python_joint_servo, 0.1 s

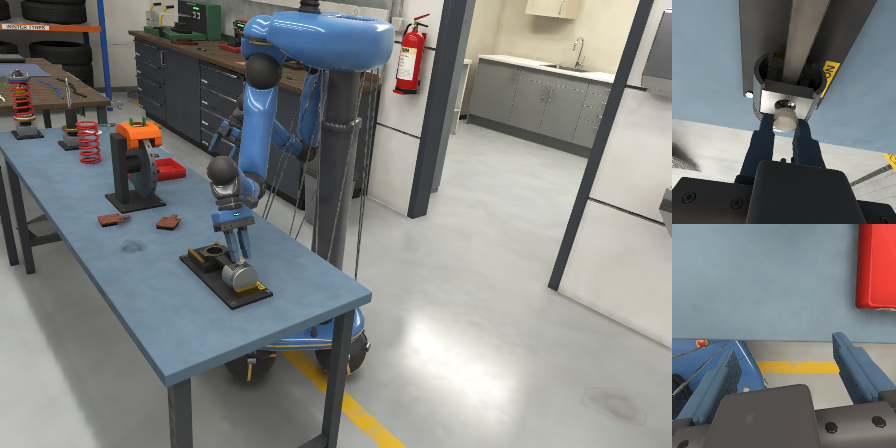R joints -45 -3 138 0 -109 -30, 338 43 134, 31 31 -90, 93 -30 22, 94. L joints 104 14 111 -19 -106 -142, -102 657 108, -38 21 -90, -49 -87 0, 22. Torso joints 577. Base. Camera -672 1668 753, 28 -86 -42, -93 -34 10
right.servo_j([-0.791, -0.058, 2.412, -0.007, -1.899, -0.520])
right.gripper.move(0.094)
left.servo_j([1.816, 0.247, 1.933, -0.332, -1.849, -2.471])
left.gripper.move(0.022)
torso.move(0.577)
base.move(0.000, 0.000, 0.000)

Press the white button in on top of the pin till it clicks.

left.servo_j([1.816, 0.249, 1.929, -0.331, -1.847, -2.470])
left.gripper.move(0.000)
